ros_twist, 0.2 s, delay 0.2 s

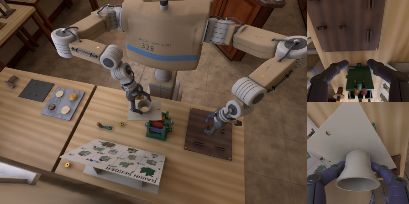R 382 -11 195, 19 40 -90, -91 41 -2, 42, tips 0 -30 146, 0 29 146. L 395 310 176, 0 -23 -97, 100 1 -1, 35, tips 0 26 146, 0 -26 147. Base. Camera 706 153 913, -45 -16 -88, -26 97 -4

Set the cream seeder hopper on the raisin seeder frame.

right_twist: {linear: {x: 0.018, y: 0.104, z: -0.053}, angular: {x: 0.11, y: -0.07, z: -0.41}}
right_gripper: {position: 0.028}
right_thumb: {thumb_x: 0.000, thumb_y: 0.000, thumb_z: 0.000}
right_index: {index_x: 0.000, index_y: 0.000, index_z: 0.000}
left_twist: {linear: {x: 0.000, y: 0.002, z: -0.001}, angular: {x: 0.00, y: 0.00, z: 0.00}}
left_gripper: {position: 0.036}
left_thumb: {thumb_x: 0.000, thumb_y: 0.000, thumb_z: 0.000}
left_index: {index_x: 0.000, index_y: 0.000, index_z: 0.000}
cmd_vel: {linear: {x: 0.000, y: 0.000}, angular: {z: 0.00}}
